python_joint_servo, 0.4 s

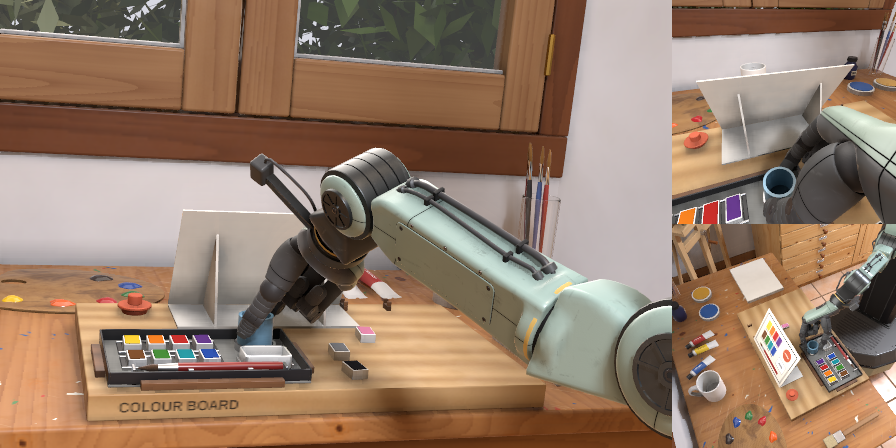R joints -8 4 102 -22 -63 78, 671 33 69, 47 31 -83, 56 -83 0, 20, tips 20 30 149, 20 84 150, 8 54 76, -14 51 68. Torso joints 648. Base. Camera -205 642 397, 76 -62 -20, -61 -79 9
arm.servo_j([-0.135, 0.076, 1.787, -0.392, -1.106, 1.357])
arm.gripper.move(0.020)
arm.move_thumb(0.020, 0.030, 0.149)
arm.move_index(0.020, 0.084, 0.150)
arm.move_middle(0.008, 0.054, 0.076)
arm.move_ring(-0.014, 0.051, 0.068)
torso.move(0.648)
base.move(0.000, 0.000, 0.000)

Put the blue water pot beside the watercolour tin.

arm.servo_j([-0.130, 0.061, 1.793, -0.392, -1.075, 1.366])
arm.gripper.move(0.025)
arm.move_thumb(0.020, 0.025, 0.149)
arm.move_index(0.020, 0.088, 0.150)
arm.move_middle(0.008, 0.053, 0.076)
